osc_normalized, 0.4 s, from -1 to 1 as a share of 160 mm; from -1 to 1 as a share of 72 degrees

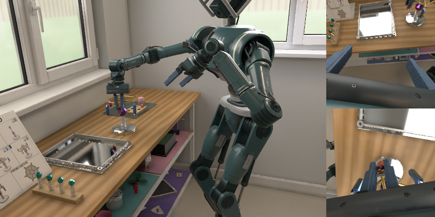R 566 -151 168, 4 14 -99, 95 -30 0, 15. L 388 194 356, 59 -43 -68, -76 -60 -27, 110. Base. Camera 792 1293 660, -29 -90 -33, -95 31 -3

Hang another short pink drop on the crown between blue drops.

[-0.006, -0.012, -0.027, 0.000, 0.000, 0.000, 1.00, 0.000, 0.000, 0.000, 0.000, 0.000, 0.000, -1.00, 0.000, 0.000, 0.000]
